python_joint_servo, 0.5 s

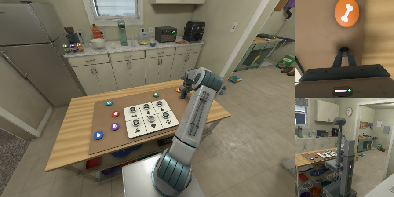R joints 51 51 21 71 -19 61 -27, 550 -400 33, -1 1 -100, -2 -100 -1, 18. Torso joints 415. Base. Camera 2 125 651, 69 -22 -69, -30 -95 0
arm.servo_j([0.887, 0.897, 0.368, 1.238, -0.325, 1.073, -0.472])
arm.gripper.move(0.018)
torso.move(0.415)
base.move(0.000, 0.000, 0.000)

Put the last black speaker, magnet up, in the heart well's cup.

arm.servo_j([0.882, 0.650, 0.396, 1.531, -0.275, 1.026, -0.396])
arm.gripper.move(0.000)
